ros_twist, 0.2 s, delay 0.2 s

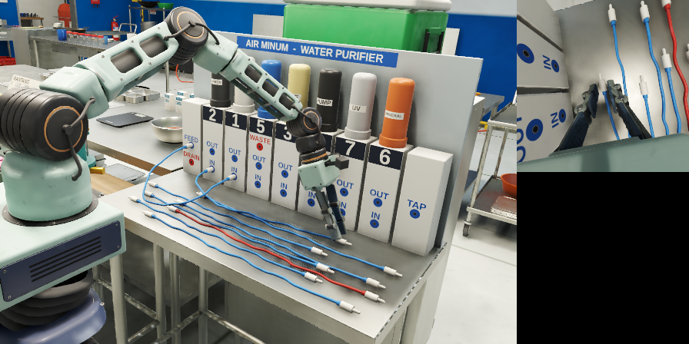R 607 -267 39, 3 -43 -90, -100 -6 0, 22. Base. Camera -316 -682 563, 76 55 -36, 60 -80 5

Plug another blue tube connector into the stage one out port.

twist: {linear: {x: 0.000, y: -0.006, z: -0.016}, angular: {x: 0.00, y: 0.00, z: 0.00}}
gripper: {position: 0.022}
cmd_vel: {linear: {x: 0.000, y: 0.000}, angular: {z: 0.00}}
